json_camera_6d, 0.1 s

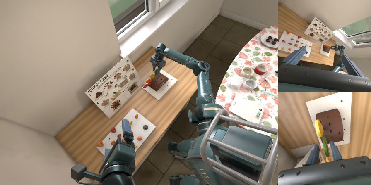R 135 -173 1170, -4 58 81, 73 58 -37, 33. L -70 142 457, -15 -35 93, 48 -84 -24, 110. Base. Camera 1114, -8 -47 -88
{"right": {"position": [0.135, -0.173, 1.170], "rotation": [0.687, -0.575, 0.445, 0.726, 0.579, -0.372], "gripper": 0.033}, "left": {"position": [-0.070, 0.142, 0.457], "rotation": [-0.864, -0.411, -0.290, 0.481, -0.842, -0.242], "gripper": 0.110}, "base": [0.000, 0.000, 0.000]}

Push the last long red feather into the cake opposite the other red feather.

{"right": {"position": [0.135, -0.185, 1.153], "rotation": [0.687, -0.575, 0.445, 0.725, 0.579, -0.372], "gripper": 0.033}, "left": {"position": [-0.070, 0.142, 0.457], "rotation": [-0.864, -0.411, -0.290, 0.482, -0.842, -0.242], "gripper": 0.110}, "base": [0.000, 0.000, 0.000]}
